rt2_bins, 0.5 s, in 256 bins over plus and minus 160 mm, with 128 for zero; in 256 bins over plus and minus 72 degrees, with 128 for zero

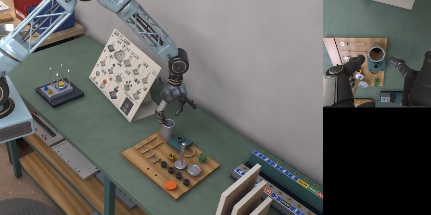R 730 -199 128, 0 0 -100, 98 18 -1, 67, tips 0 -46 176, 30 124 157, 0 44 178, -30 124 157. Camera -98 -1224 1187, 48 63 -61, 84 -54 10

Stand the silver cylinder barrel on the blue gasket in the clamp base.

0 127 127 120 128 128 128 142 128 128 128 128 128 128 128 128 128 128 128 128
